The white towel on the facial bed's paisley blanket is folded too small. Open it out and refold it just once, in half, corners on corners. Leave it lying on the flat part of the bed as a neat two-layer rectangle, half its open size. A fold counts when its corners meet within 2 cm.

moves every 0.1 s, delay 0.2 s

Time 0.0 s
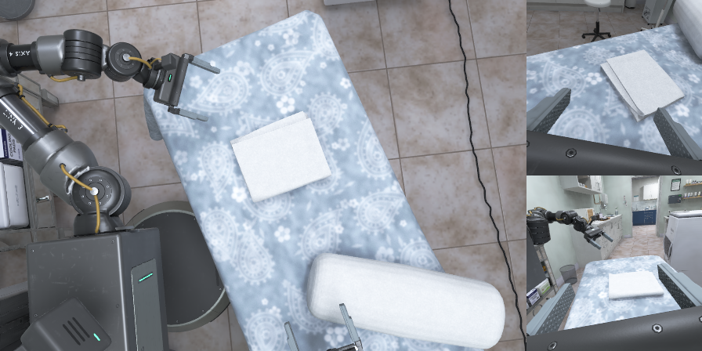C584 R527706199466507594593486534110e512724086 L470732323583554483475508403110e350687326

hold
R500498500 L500498500
R500492500e500493500 L500492500e500493500
R500485500e500485500 L500485500e500485500
R500478500e500478500 L500478500e500478500
R499473499e501475500 L500473500e500475499
R500475499e500477500 L500475500e500477499
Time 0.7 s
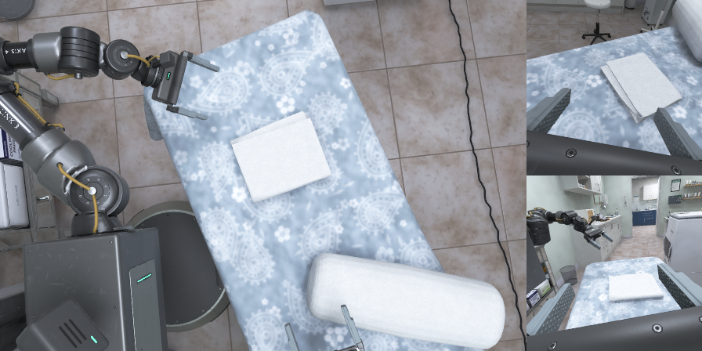C584 R527701199466507594593486534110e512719086 L470726323583554483475508403110e350682326

R500477500e500478500 L500477499e500478500
R500479500e500479500 L500478499e500479500
R500479500e500479500 L500479500e500479500
R500480500e500480500 L500480500e500479500
R500480500e500480500 L500480500e500480500
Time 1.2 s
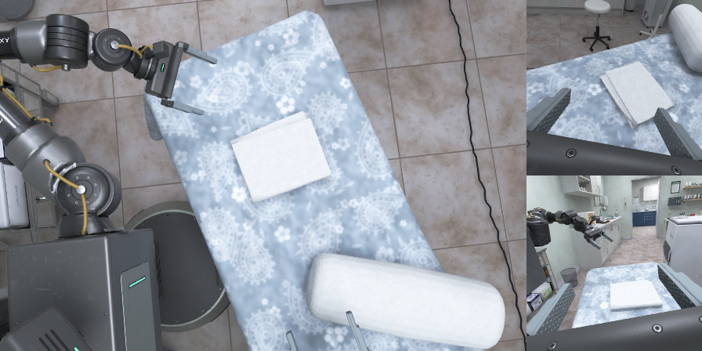C584 R527689199466507594593486534110e512708086 L470714323583554483475508403110e350670326

R500480500e500480500 L500481500e500481500
R500481500e500481500 L500481500e500482500
R500481500e500481500 L500481500e500481500
R500483500e499482500 L500482500e500482500
R500487500e498483499 L500487500e500484501
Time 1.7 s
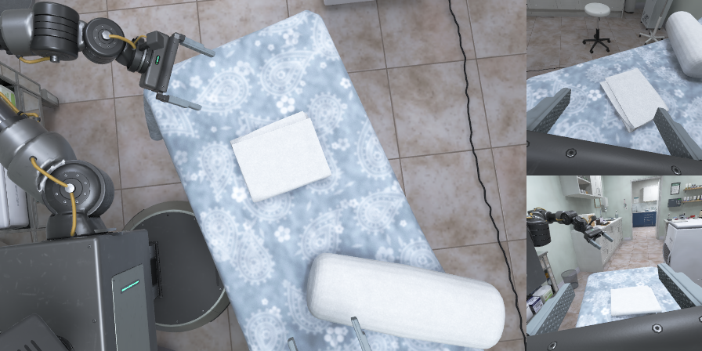C584 R527679199466507594593486534110e512698086 L470704323583554483475508403110e350661326

hold
hold
R500500500 L500500500
hold
hold
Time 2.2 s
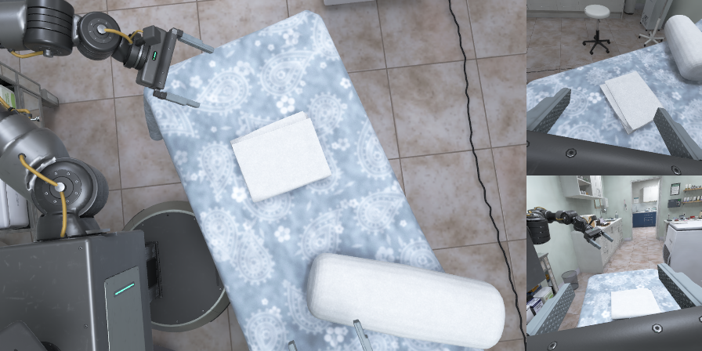C584 R527675199466507594593486534110e512693086 L470701323583554483475508403110e350657326

hold
L500500500
L502503499498499501500
L505508498496498502500
L509514497493497504500e512509514
R500500500 L513520495491496506500e519514520
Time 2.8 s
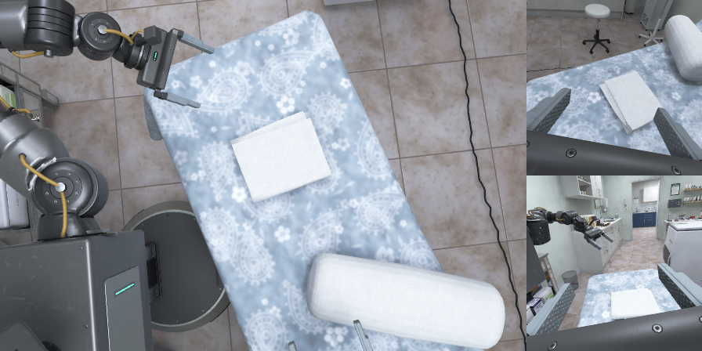C584 R527675199466507594593486534110e512693086 L471703322582555483477504403110e351657328

L517526493489495507500e525514524
L519532489488494509500e533514526
L520535486487494512500e539515529
L521538483487493514500e547515530
L522540481488492515500e553514530
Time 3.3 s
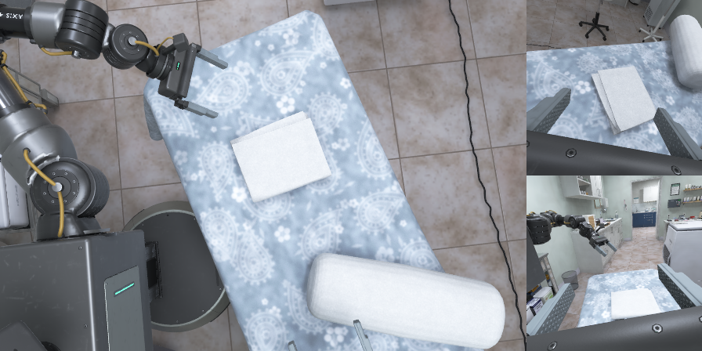C584 R527675199466507594593486534110e512694086 L479717318576562479486483402110e365664340

L521542480491492516500e557515527
L519541479494492516500e561512525
L517539480496491516500e567506519
L515537482499491516500e569503516
L514532485503492514500
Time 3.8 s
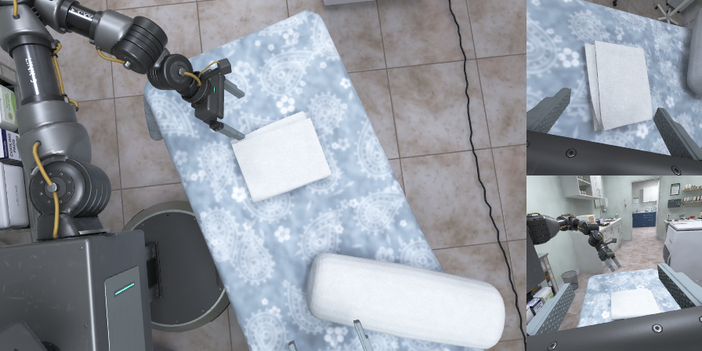C584 R527675199466507594593486534110e512693086 L490738308560577478507467406110e395670353

L513527490506492512500
L512524494508492509500e568494500
L513518498510493506500e564490496
L514511502511494504500e560487492
L512508504511495503500e554487489
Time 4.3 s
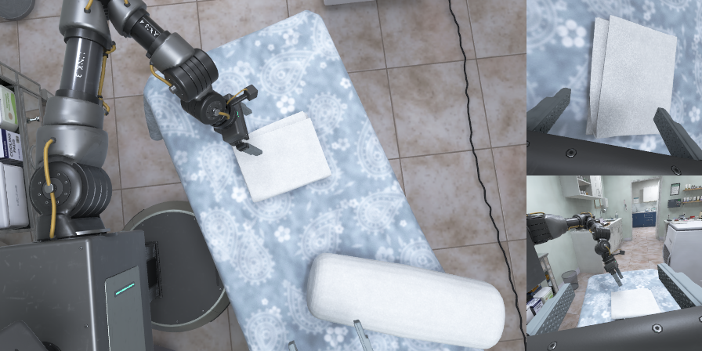C584 R527675199466507594593486534110e512693086 L497751304547588494526480406110e429668355

L513503506511495500500e547486487
L512500506510496499500e540486487
Re500501501 L511499506508497498500e532487489
L508499505506498498500e524491490
L506498504504499498500e516493493
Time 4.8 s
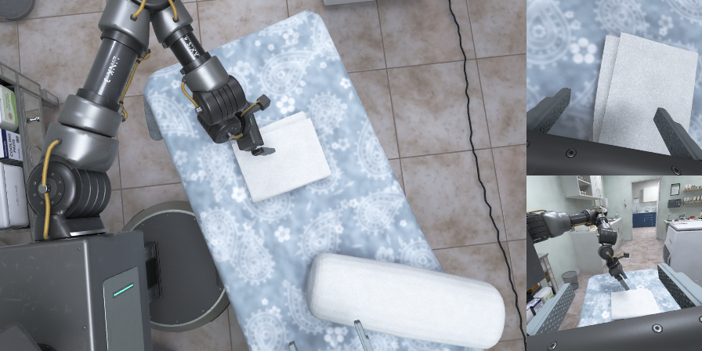C584 R527675199466507594593486534110e511692086 L503753306546588513533496406110e452662350

L505497502503500499500e510494495
Le505499498
hold
hold
hold
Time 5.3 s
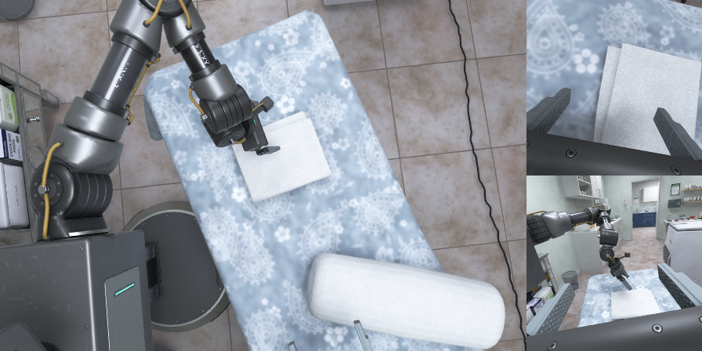C584 R527675199466507594593486534110e512694086 L505752308547587517534500406110e456660348

L503508501500500500460e498509501
L506517502500499500460e498520501
L508526503500499500460e497529501
L509530503e498528502
L506528502
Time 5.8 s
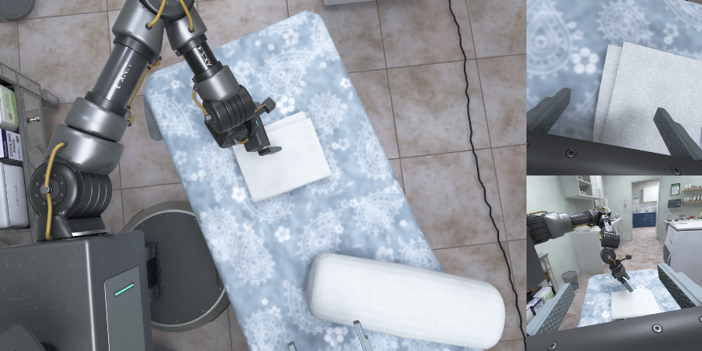C584 R527675199466507594593486534110e512694086 L507758308547587518535500406110e456667348

L503522501
L501514500
L500508500500500500460
L499503500500500500471
hold
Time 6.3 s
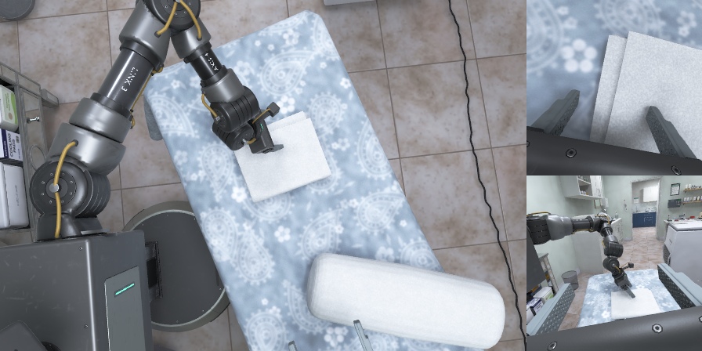C584 R527675199466507594593486534110e512694086 L509769309547587518535500406074e456674348

hold
hold
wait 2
L500501500500500500460
L500501500500500500460
L500500500500500500460
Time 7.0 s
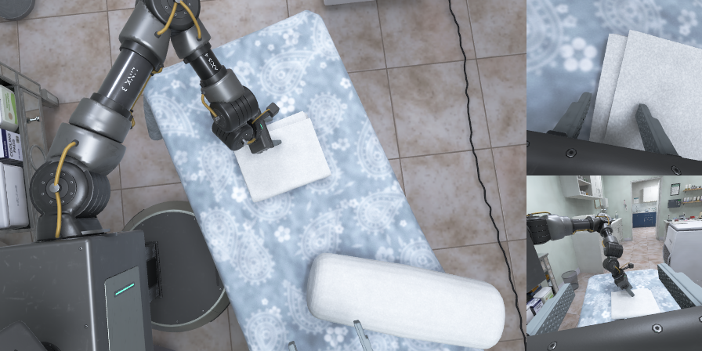C584 R527675199466507594593486534110e512694086 L509769309547587517535500406048e455674348

L500500501500500500490
L500500501500500500490
L499501501500500500490
L499501500500501500490
L500500500500501500492
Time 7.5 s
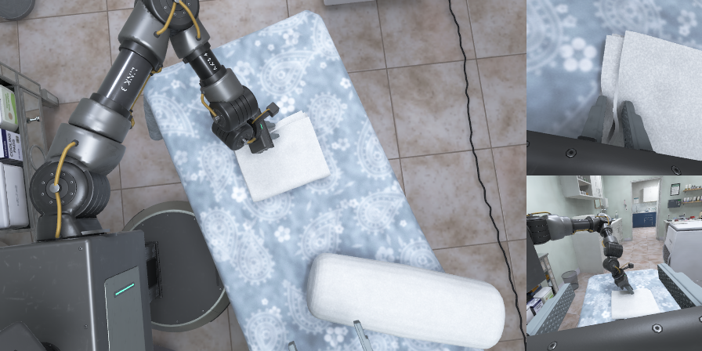C584 R527675199466507594593486534110e512694086 L509769309547586517535499406016e455674348

L500500500500500500495
hold
hold
hold
hold
hold
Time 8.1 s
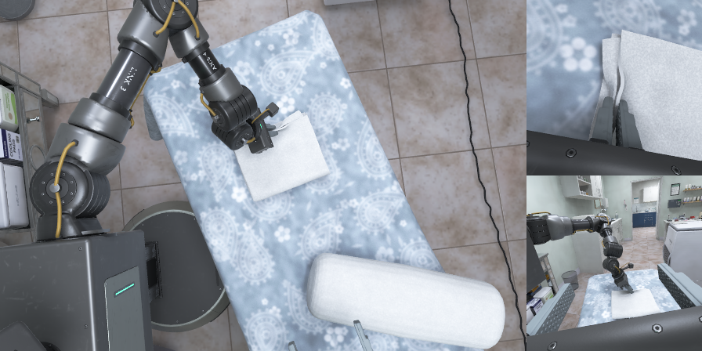C584 R527675199466507594593486534110e512694086 L509769309547586517535500406006e455675348

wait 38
L502488496500500501500
L505474491
L508460484500500501500
L510453480500500501500e530463483
L512450476500500501500
L514453473
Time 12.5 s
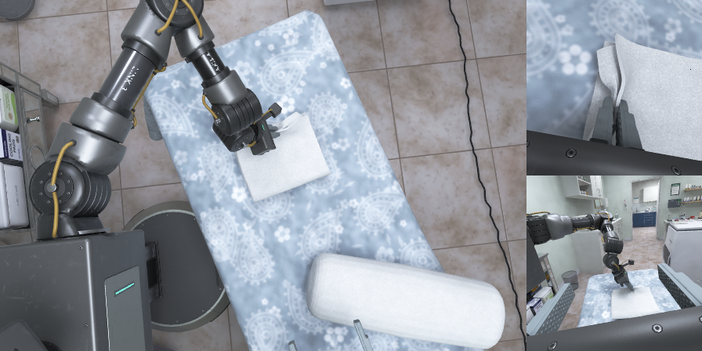C584 R527675199466507594593486534110e512694086 L511758304546587516534499406006e463665345

L516457468500499502500
L517460465e538454460
L518465462e535451455
L517473459e532461456
L516487457498501499500e529480459
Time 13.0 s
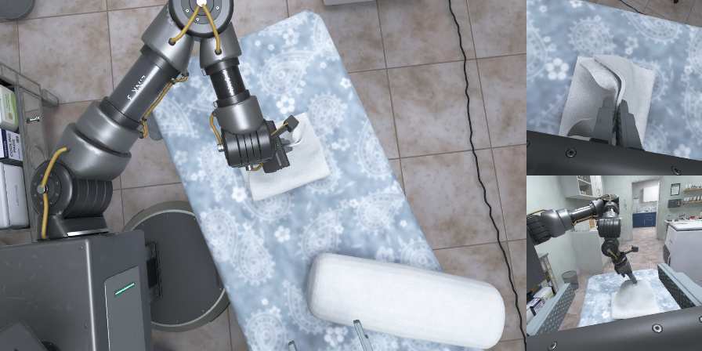C584 R527675199466507594593486534110e512694086 L519734287545588516535500406006e481643328

L516500454496502496500e530496459
L516511452496502494500
L515518450496502494500
L514522451496503494500
L512526452495503494500
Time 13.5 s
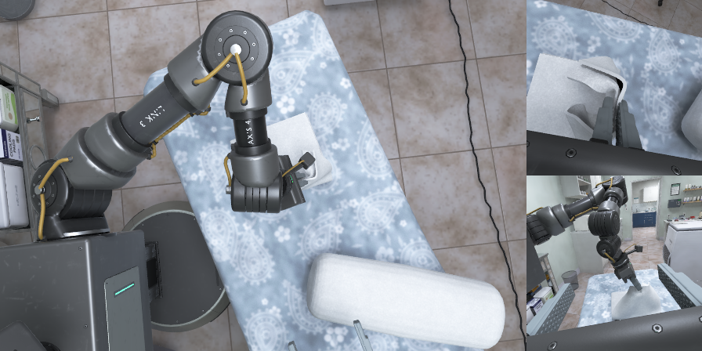C584 R527675200466507594593486534110e512694086 L527733266550586512533494406006e497641305

L510531456494503493500
L508535460494503492500e519538467
L507539463493503492500e515544474
L506539465493503492500e509551484
L505539470494503493500e504554494
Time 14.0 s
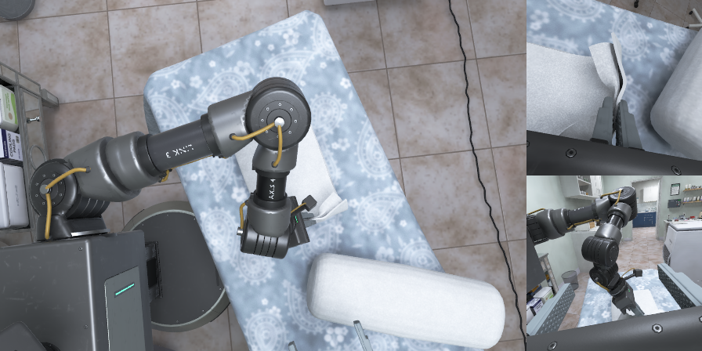C584 R527675199466507594593486534110e512694086 L532749243560580502527483405006e509658287

L504538474496503494500e501550495
L503530482497502495500e498536496
L501520488
L500509494499501498500
L500503498
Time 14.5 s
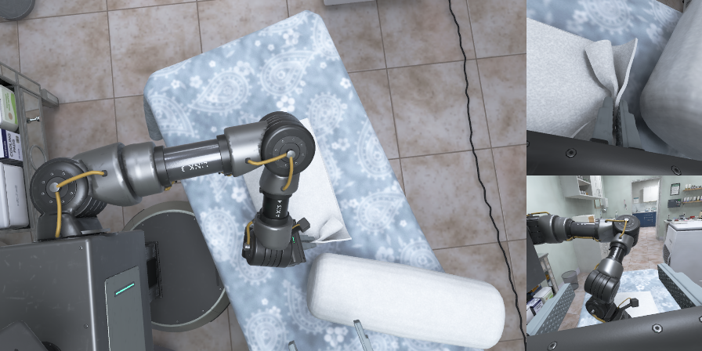C584 R527675199466507594593486534110e512694086 L535767230567574494521473406006e510679283

hold
L500500500499501500500
hold
hold
hold
